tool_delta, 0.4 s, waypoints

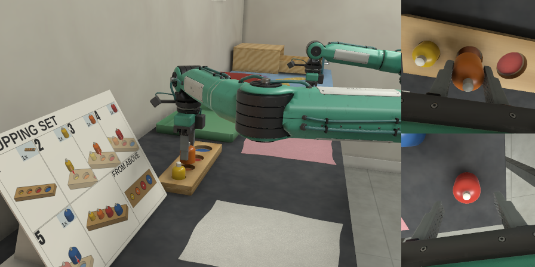R 459 382 1614, 0 100 0, 28 0 96, 74. L -26 406 1050, -1 100 1, 27 0 96, 42. Base. Camera 478, 1 32 95, 100 -3 0

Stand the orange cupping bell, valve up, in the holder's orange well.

R500500500500500500500 L502502522500500500495 B500500500
